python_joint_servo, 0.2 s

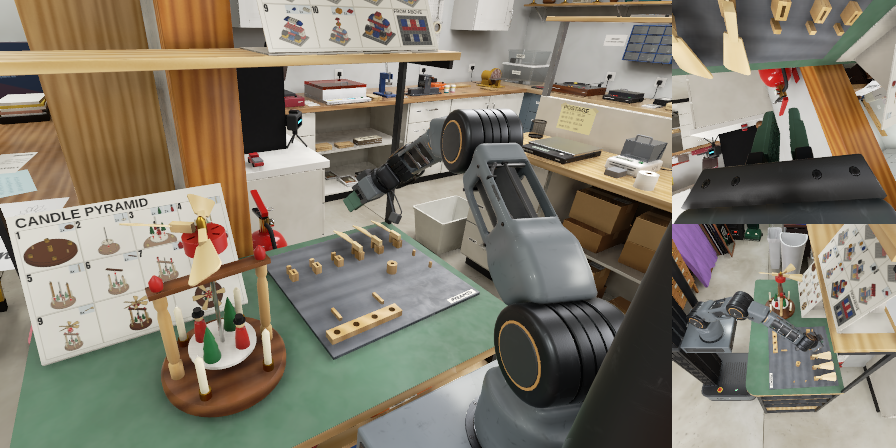R joints 18 51 70 55 46 -78, 707 -98 187, 55 44 -71, -47 87 17, 15. Torso joints 586. Base. Camera -103 389 622, 78 -42 -47, -47 -88 2
arm.servo_j([0.322, 0.885, 1.220, 0.962, 0.808, -1.362])
arm.gripper.move(0.015)
torso.move(0.586)
base.move(0.000, 0.000, 0.000)

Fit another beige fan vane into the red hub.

arm.servo_j([0.269, 0.913, 1.200, 0.603, 0.642, -0.925])
